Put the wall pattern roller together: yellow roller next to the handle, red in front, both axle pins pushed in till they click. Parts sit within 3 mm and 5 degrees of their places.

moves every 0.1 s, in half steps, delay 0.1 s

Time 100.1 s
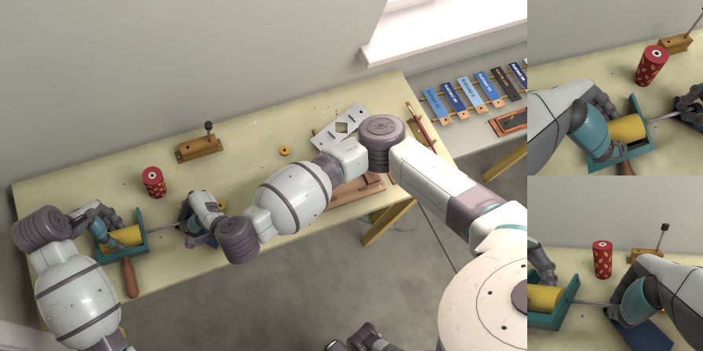C566 R474800347454589494487499599000t522547652i525569654m509556578e597758387 L432801335554580475527455415044t522475653i529411654m506409654e468770233

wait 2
R497500500
R493500498499498498500 L500502500
R492500496
R492500496e490492500
R492500496
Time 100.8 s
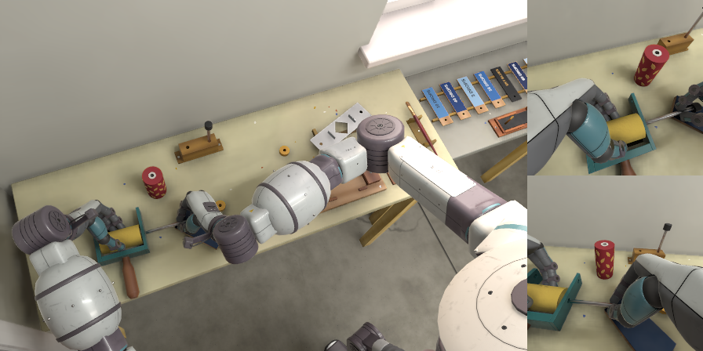C566 R473800347454589494486500599000t522547652i525569654m509556578e596758386 L432801335554580475527456414044t522475653i529411654m506409654e468770233

R490498498
R490500498
R490500498
R490500498
R490500498
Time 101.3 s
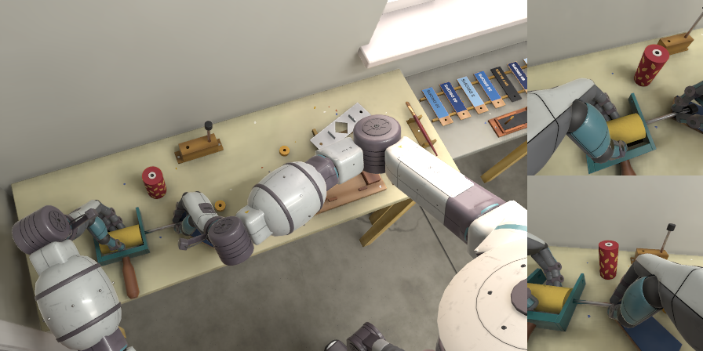C566 R470800346455589494486500599000t522547652i525569654m509556578e594757386 L432801335554580475527456414044t522475653i529411654m506409654e468770233

R492500496
R492500496
hold
hold
hold
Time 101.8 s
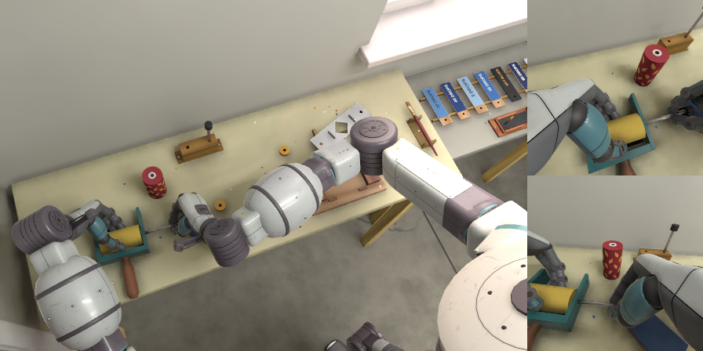C566 R468800345455589494486500599000t522547652i525569654m509556578e592757385 L432801335554580475527456414044t522475653i529411654m506409654e468770233

R489500496
R475500492 L500498500500498500500
R468500489e470494485
R467500488
R472498491
